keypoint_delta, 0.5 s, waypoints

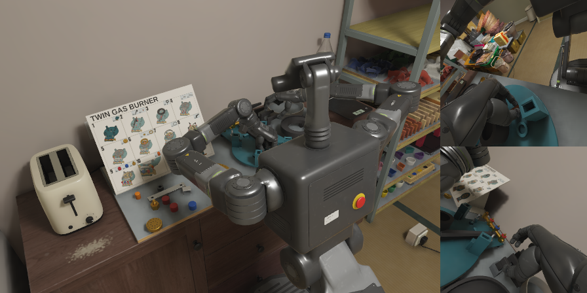R 194 739 1269, -48 86 16, -82 -51 26, 48, tips 15 15 124, 23 79 126, 6 78 125, -10 40 66, -21 39 60. L 143 797 1041, 0 100 0, -99 0 13, 0, tips 15 -37 124, 16 -56 125, 6 -44 72, -10 -40 64, -21 -39 58. Base. Camera 847, -3 59 81, 100 5 0

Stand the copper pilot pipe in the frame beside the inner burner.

R500500500504502499496497501t500500500i500500500m500501500r500500500l501500500 L522495503499500496500500504t502488496i502511496m500500495r500500496l500499496 B500500500
